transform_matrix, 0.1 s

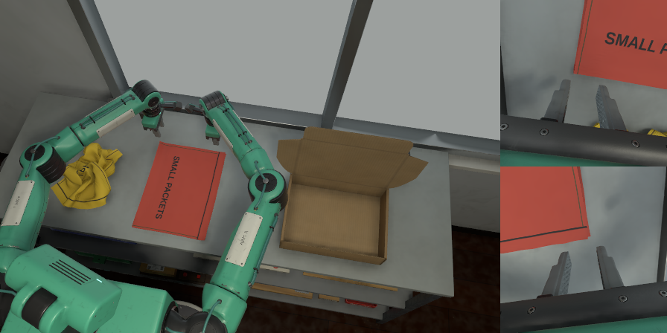R 765 -112 134, 2 1 -100, 100 0 2, 34. L 762 103 132, 0 -1 -100, -100 -1 0, 34. Base. Camera 5 -367 1457, 45 8 -89, 17 -98 0
right matrix: -0.004 1.000 0.017 0.765 1.000 0.004 0.015 -0.112 0.015 0.017 -1.000 0.134; gripper: 0.034
left matrix: 0.005 -1.000 -0.004 0.762 -1.000 -0.005 -0.009 0.103 0.009 0.004 -1.000 0.132; gripper: 0.034
base: 0.000 0.000 0.000

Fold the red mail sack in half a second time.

right matrix: -0.004 1.000 0.016 0.764 1.000 0.004 0.015 -0.112 0.015 0.016 -1.000 0.126
left matrix: 0.006 -1.000 -0.004 0.762 -1.000 -0.005 -0.009 0.103 0.009 0.005 -1.000 0.125
